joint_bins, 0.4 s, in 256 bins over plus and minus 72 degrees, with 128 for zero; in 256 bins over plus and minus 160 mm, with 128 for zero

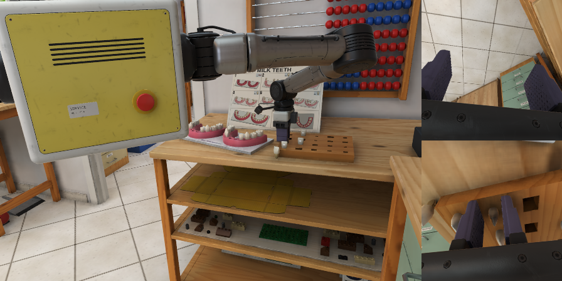R joints 88 111 -115 114 79 -66 143, 230 -595 831, -1 0 -100, 69 -73 0, 26. L joints 108 20 -86 102 109 -96 84, 449 15 1140, 0 0 -100, 0 -100 0, 94. Torso joints 295. Base. Camera -672 18 1196, 89 -32 -32, -36 -93 -6

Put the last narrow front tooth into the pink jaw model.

127 127 126 127 127 131 129 70 128 128 128 128 128 128 128 255 128 128 128 128
